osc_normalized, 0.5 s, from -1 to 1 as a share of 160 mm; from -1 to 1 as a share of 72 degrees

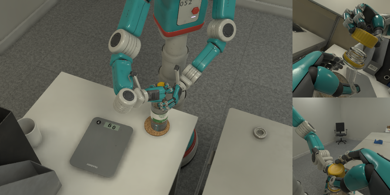R 302 -206 983, -67 55 -51, 55 82 16, 24, tips 10 13 82, 16 44 83, 4 48 82, -7 28 37, -15 27 34. L 302 -214 911, -15 -97 -17, -99 15 0, 38, tips 11 -2 82, 14 -50 83, 3 -49 83, -8 -53 81, -18 -57 72. Camera 901 -505 1732, -59 24 -77, 37 93 0

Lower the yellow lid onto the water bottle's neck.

[-0.006, 0.008, -0.015, 0.006, 0.029, -0.047, 0.72, 0.000, 0.000, 0.000, 0.000, 0.000, 0.000, 0.000, 0.000, 0.000, 0.000, 0.000, 0.000, 0.000, 0.000, 0.000, -0.020, -0.009, 0.000, 0.000, 0.000, 0.000, 0.53, 0.010, -0.140, -0.027, 0.000, 0.047, -0.010, 0.000, 0.024, -0.010, 0.000, -0.014, -0.005, 0.002, -0.001, -0.001]
